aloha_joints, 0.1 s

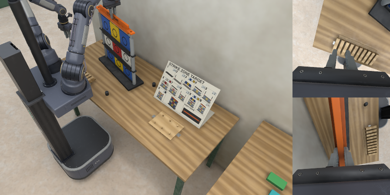R joints -40 49 -22 44 -2 97 123, 542 4 497, 0 -1 -100, -99 16 0, 14. L joints 60 15 41 119 -39 49 23, 340 360 271, 0 0 -100, 30 -95 0, 22. Torso joints 588. Base. Camera -329 -1174 1227, 48 48 -73, 70 -71 -1
[1.039, 0.257, 0.711, 2.085, -0.678, 0.851, 0.408, 0.20, -0.700, 0.859, -0.383, 0.773, -0.038, 1.692, 2.154, 0.13, 0.588, 0.000, 0.000, 0.000]

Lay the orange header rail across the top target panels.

[1.039, 0.257, 0.711, 2.086, -0.678, 0.850, 0.408, 0.20, -0.701, 0.857, -0.384, 0.790, -0.038, 1.679, 2.154, 0.07, 0.588, 0.000, 0.000, 0.000]
